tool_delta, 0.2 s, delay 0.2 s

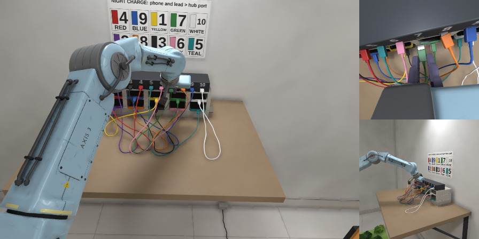R -16 453 868, -1 83 55, 100 0 1, 15. Camera 609, 3 56 83, 100 -5 0

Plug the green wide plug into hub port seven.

R511502508500500500485
